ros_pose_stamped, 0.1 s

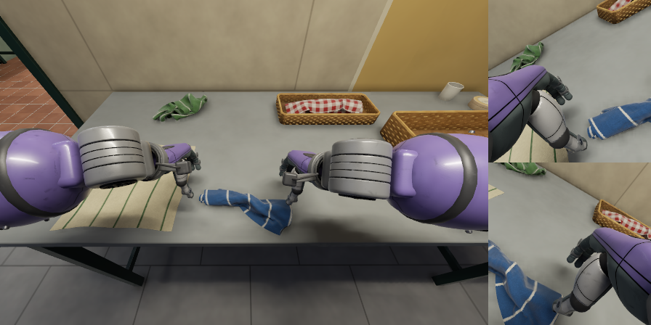R 437 -104 82, 0 15 -99, 100 0 0, 65, tips 15 7 124, 21 87 125, 4 87 125, -12 88 122. L 451 127 89, 1 -15 -99, -100 0 -1, 66, tips 15 -7 125, 21 -87 125, 4 -87 125, -13 -88 122. Base. Head 0 49. Camera 179 0 460, 66 0 -75, 0 -100 0
right_pose: {position: {x: 0.4369, y: -0.1041, z: 0.0818}, orientation: {x: -0.705, y: -0.706, z: -0.052, w: 0.051}}
right_gripper: {position: 0.0649}
right_thumb: {thumb_x: 0.0150, thumb_y: 0.0069, thumb_z: 0.1244}
right_index: {index_x: 0.0210, index_y: 0.0869, index_z: 0.1252}
right_middle: {middle_x: 0.0038, middle_y: 0.0866, middle_z: 0.1247}
right_ring: {ring_x: -0.0122, ring_y: 0.0878, ring_z: 0.1219}
left_pose: {position: {x: 0.4512, y: 0.1267, z: 0.0895}, orientation: {x: 0.707, y: -0.704, z: 0.056, w: 0.052}}
left_gripper: {position: 0.0657}
left_thumb: {thumb_x: 0.0150, thumb_y: -0.0066, thumb_z: 0.1248}
left_index: {index_x: 0.0210, index_y: -0.0872, index_z: 0.1252}
left_middle: {middle_x: 0.0040, middle_y: -0.0875, middle_z: 0.1254}
left_ring: {ring_x: -0.0126, ring_y: -0.0878, ring_z: 0.1219}
base: {forward: 0.0000, left: 0.0000, turn_left: 0.000}
head: {pan: 0.001, tilt: 0.850}

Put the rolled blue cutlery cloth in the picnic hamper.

right_pose: {position: {x: 0.4329, y: -0.0995, z: 0.0756}, orientation: {x: -0.715, y: -0.695, z: -0.053, w: 0.051}}
right_gripper: {position: 0.0558}
right_thumb: {thumb_x: 0.0150, thumb_y: 0.0106, thumb_z: 0.1244}
right_index: {index_x: 0.0210, index_y: 0.0831, index_z: 0.1252}
right_middle: {middle_x: 0.0038, middle_y: 0.0827, middle_z: 0.1247}
right_ring: {ring_x: -0.0122, ring_y: 0.0828, ring_z: 0.1219}
left_pose: {position: {x: 0.4497, y: 0.1166, z: 0.0823}, orientation: {x: 0.699, y: -0.711, z: 0.052, w: 0.049}}
left_gripper: {position: 0.0588}
left_thumb: {thumb_x: 0.0150, thumb_y: -0.0131, thumb_z: 0.1243}
left_index: {index_x: 0.0210, index_y: -0.0816, index_z: 0.1252}
left_middle: {middle_x: 0.0041, middle_y: -0.0848, middle_z: 0.1249}
left_ring: {ring_x: -0.0126, ring_y: -0.0859, ring_z: 0.1219}
base: {forward: 0.0002, left: 0.0000, turn_left: 0.000}
